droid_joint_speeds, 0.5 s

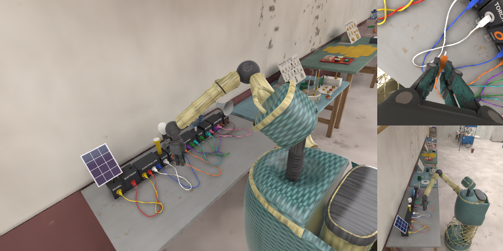R joints 129 18 51 107 -57 -61 35, 674 21 141, -1 0 -100, 53 -85 0, 12. Torso joints 547. Base. Camera -153 532 976, 68 -51 -52, -66 -74 -14

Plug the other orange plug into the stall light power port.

[-0.18, -0.04, -0.27, -0.36, 0.06, 0.13, 0.55, 1.00, -0.004, 0.000, 0.000, 0.000]
